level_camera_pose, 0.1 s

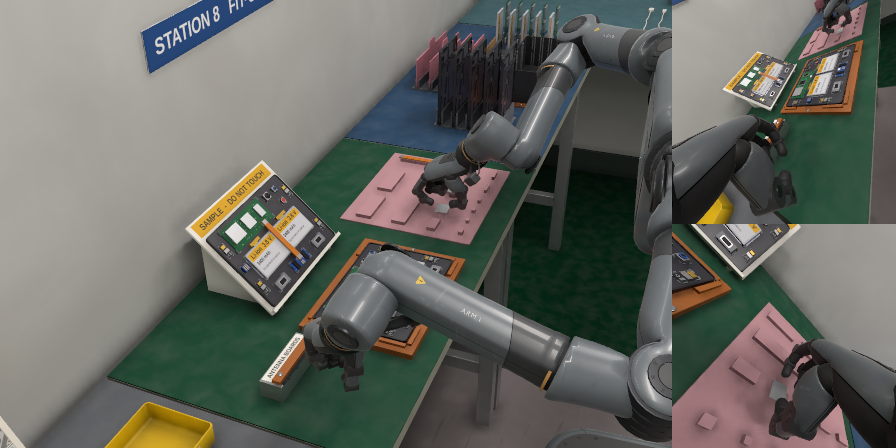R 180 851 1413, 9 98 17, -85 -2 52, 17, tips 17 23 107, 26 69 109, 6 43 75, -13 40 67. L -31 793 851, 0 100 1, 42 0 -91, 9, tips 17 -28 107, 26 -64 109, 6 -44 74, -13 -40 66. Base. Camera 869, -3 53 85, 100 5 0
R545713603509598517415498552017t500500500i500500500m500500500r500500500 L492698463500600501542500409009t500500500i500500500m500500500r500500500 B500500500

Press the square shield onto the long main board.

R545715604509598517415499552017m500500499 L492698463500600501542500409010
